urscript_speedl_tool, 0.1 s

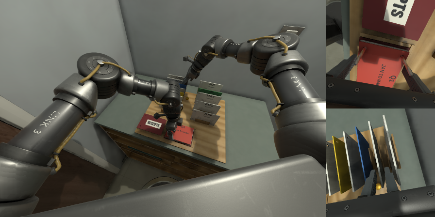R 144 475 623, -41 90 15, 34 0 94, 20. L 66 571 301, 13 99 -4, 34 -1 94, 109. Base. Camera 611, 0 78 63, 100 0 0

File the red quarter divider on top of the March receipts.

speedl(in_tool([0.000, 0.000, 0.000, 0.02, 0.00, -0.04]), a=5) # right
rq_move(249) # right
speedl(in_tool([0.000, 0.000, 0.000, 0.00, 0.00, 0.00]), a=5) # left
rq_move(0) # left
set_base([0.000, 0.000, 0.00])
